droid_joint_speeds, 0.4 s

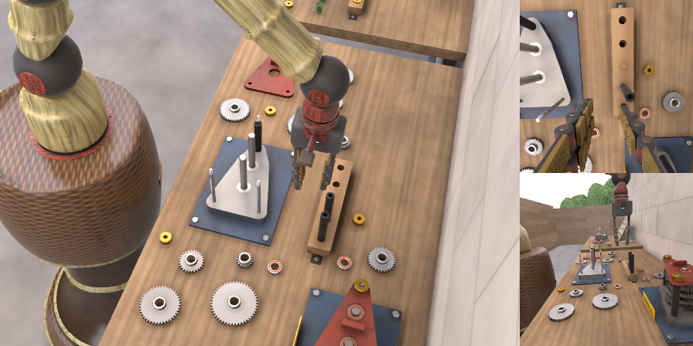R joints 21 11 27 96 1 46 -92, 536 -187 1025, 0 2 -100, 94 -34 -1, 36. Torso joints 263. Camera 385 -898 2018, 4 59 -80, 100 -6 0

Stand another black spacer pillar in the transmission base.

[0.14, 0.31, 0.03, -0.24, 0.00, -0.09, -0.14, 0.73, 0.000]
